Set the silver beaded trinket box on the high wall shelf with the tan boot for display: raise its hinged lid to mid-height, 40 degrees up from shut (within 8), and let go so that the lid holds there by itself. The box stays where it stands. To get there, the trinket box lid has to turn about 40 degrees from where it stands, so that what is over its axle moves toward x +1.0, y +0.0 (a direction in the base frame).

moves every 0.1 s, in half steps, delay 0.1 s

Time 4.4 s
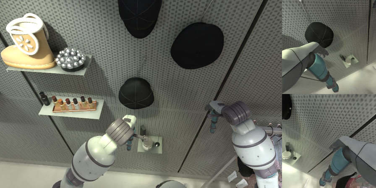C549 R602709389500600500508500600119t521486652i530630654m506630655e655731297 L494709365500600500493500400119t521514652i530370654m506370654e422734298

hold
R500496500 L500498500
R500488497e501492501 L500490497e503488489
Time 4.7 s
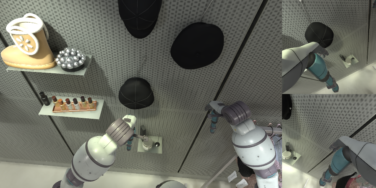C549 R602709389500600500508500600119t521486652i530630654m506630655e655731297 L494709364500600500493500400119t521514652i530370654m506370654e422734298

R500478497e503482503 L500478497e504476479
R499470496e503472503 L500468494e506464475
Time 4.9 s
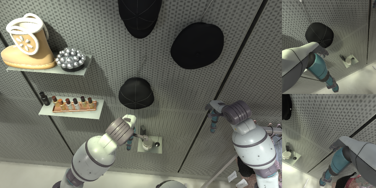C549 R602707389500600500508500600119t521486652i530630654m506630655e654730297 L494707364500600500493500400119t521514652i530370654m506370654e422734298

R500460494e501466501 L500460494e506458477
R500452497e499460504 L500452497e509452480
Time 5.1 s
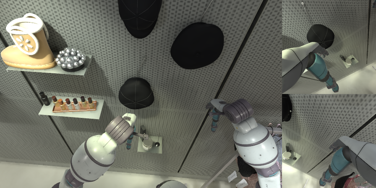C549 R602703388500600500508500600119t521486652i530630654m506630655e655727298 L494704364500600500493500400119t521514652i530370654m506370654e423730295

R499444499e494456506 L500444500503500500500e513448482
R499444501501500499500e494456508 L500444500e513450484
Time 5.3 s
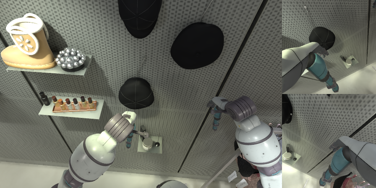C549 R602698387500600500508500600119t521486652i530630654m506630655e654723298 L494698363500600500493500400119t521514652i530370654m506370654e424725293

R500450500e497460506 L499450499e509452486
R500456497e500462503 L499456499e506456489
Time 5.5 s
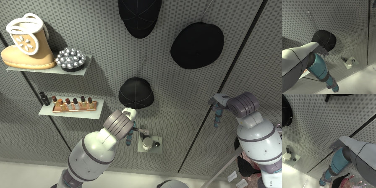C549 R602691388501600501508499600119t521486652i530630654m506630655e653718299 L494692363500600501493501400119t521514652i530370654m506370654e425719291

R500458497e501462501 L500458497e504456487
R500456497e501460501 L501458499e504454487
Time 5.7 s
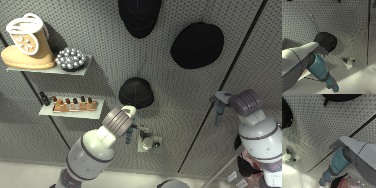C549 R602687387501600501508499600119t521486652i530630654m506630655e653714299 L494687363500600501493501400119t521514652i530370654m506370654e426715290

R501454499e500458500 L500454497e504454487
R501456499501500501500e501458499 L500456497e501454487
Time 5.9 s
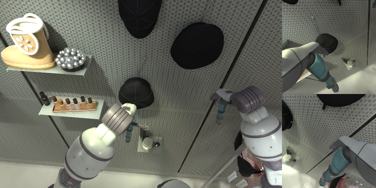C549 R602682387501600501508499600119t521486652i530630654m506630655e653710300 L494683363500600501493501400119t521514652i530370654m506370654e426710289

R500454497e501458499 L500454497e503454486
R499456496e501458499 L500456497e501454484
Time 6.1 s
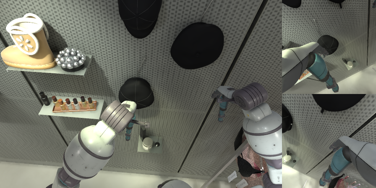C549 R602677387500600501508499600119t521486652i530630654m506630655e653705299 L494678362500600501493501400119t521514652i530370654m506370654e427705287

R499454496e499456496 L500454497e501452484
R500458497e501456496 L500458497e499454484
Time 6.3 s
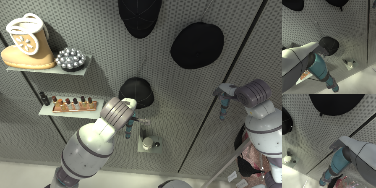C549 R602673386500600501508499600119t521486652i530630654m506630655e653701299 L494673362500600501493501400119t521514652i530370654m506370654e427700286

R500456497e500454494 L499456496503500500500e499452482
R501456499e500454494 L499456496e500452480
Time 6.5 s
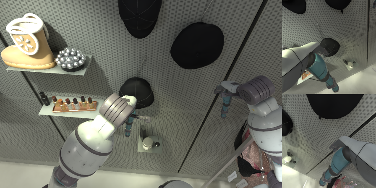C549 R602668386500600501508499600119t521486652i530630654m506630655e653696299 L494669362500600501493501400119t521514652i530370654m506370654e428695284

R500454497e500454494 L500456497e501450482
R499454496e501456496 L500456497e501448482
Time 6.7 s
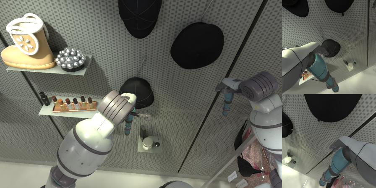C549 R602663386500600501508499600119t521486652i530630654m506630655e653691298 L494664361500600502492502400119t521514652i530370654m506370654e428690282

R500456497501500499500e503456497 L500456500e503448480
R500458500e503460500 L500456500e503448480
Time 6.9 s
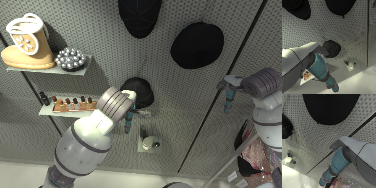C549 R602658385500600501508499600119t521486652i530630654m506630655e653686298 L494659361500600502492502400119t521514652i530370654m506370654e428684280

R500462503e503464508 L501460501e501450484
R500462506e504472521 L501462504e499452490
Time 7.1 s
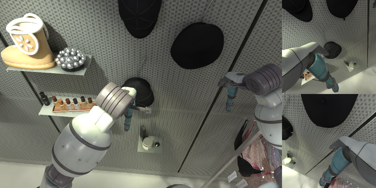C549 R602654385501600502508498600119t521486652i530630654m506630655e653682298 L494654361500600502493502400119t521514652i530370654m506370654e428679278

R499470510e508488545 L500468508e496456496
R501478507e511502557 L500478514499500499500e494460497
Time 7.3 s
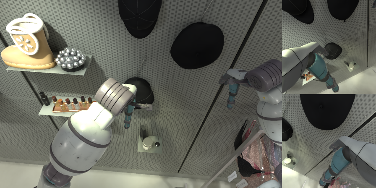C549 R602649385501600502508498600119t521486652i530630654m506630655e653679300 L494650361500600502492502400119t521514652i530370654m506370654e428673277

R501480496500500500500e507502533 L500492520497500500500e497474506
R501484490 L501500521497500500500e499488513
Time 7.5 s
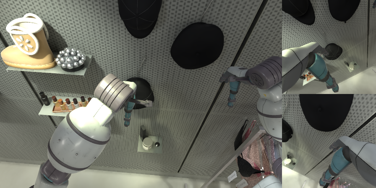C549 R602647386501600502508498600119t521486652i530630654m506630655e655679306 L494649362500600501492501400119t521514652i530370654m506370654e428669277

L501504510
R499496493
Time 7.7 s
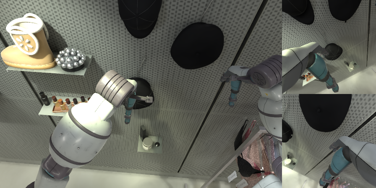C549 R602647385501600502508498600119t521486652i530630654m506630655e655678306 L494650365500600500492499400119t521514652i530370654m506370654e428668279

L499496493
L499496493
